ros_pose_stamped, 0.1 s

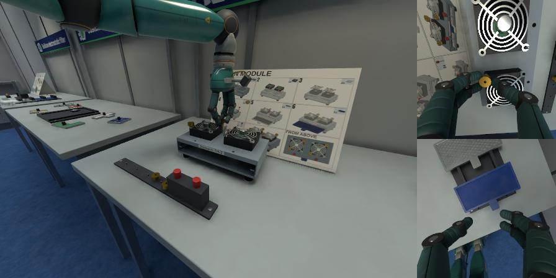R 367 -337 193, 25 -9 -96, -36 -93 -1, 47, tips 0 -33 145, 12 31 146, -12 31 146. L 576 242 118, 1 0 -100, -99 16 -1, 15, tips 0 16 146, 12 -17 147, -12 -15 146. Base. Head 32 25. Camera 186 48 250, 77 48 -42, 53 -85 0
right_pose: {position: {x: 0.3671, y: -0.3374, z: 0.1935}, orientation: {x: 0.974, y: -0.183, z: 0.131, w: 0.019}}
right_gripper: {position: 0.0474}
right_thumb: {thumb_x: 0.0000, thumb_y: -0.0331, thumb_z: 0.1451}
right_index: {index_x: 0.0115, index_y: 0.0315, index_z: 0.1464}
right_middle: {middle_x: -0.0115, middle_y: 0.0314, middle_z: 0.1464}
left_pose: {position: {x: 0.5757, y: 0.2421, z: 0.1184}, orientation: {x: -0.648, y: 0.762, z: -0.002, w: 0.004}}
left_gripper: {position: 0.0146}
left_thumb: {thumb_x: 0.0000, thumb_y: 0.0161, thumb_z: 0.1456}
left_index: {index_x: 0.0115, index_y: -0.0167, index_z: 0.1467}
left_middle: {middle_x: -0.0115, middle_y: -0.0145, middle_z: 0.1464}
base: {forward: 0.0000, left: 0.0000, turn_left: 0.000}
head: {pan: 0.555, tilt: 0.436}

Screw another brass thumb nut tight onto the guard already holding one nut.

right_pose: {position: {x: 0.3672, y: -0.3372, z: 0.1937}, orientation: {x: 0.974, y: -0.183, z: 0.131, w: 0.019}}
right_gripper: {position: 0.0480}
right_thumb: {thumb_x: 0.0000, thumb_y: -0.0334, thumb_z: 0.1452}
right_index: {index_x: 0.0115, index_y: 0.0318, index_z: 0.1465}
right_middle: {middle_x: -0.0115, middle_y: 0.0317, middle_z: 0.1464}
left_pose: {position: {x: 0.5763, y: 0.2413, z: 0.1192}, orientation: {x: -0.808, y: 0.589, z: -0.005, w: 0.003}}
left_gripper: {position: 0.0245}
left_thumb: {thumb_x: 0.0000, thumb_y: 0.0221, thumb_z: 0.1456}
left_index: {index_x: 0.0115, index_y: -0.0227, index_z: 0.1467}
left_middle: {middle_x: -0.0115, middle_y: -0.0205, middle_z: 0.1464}
base: {forward: 0.0000, left: 0.0001, turn_left: 0.000}
head: {pan: 0.554, tilt: 0.436}
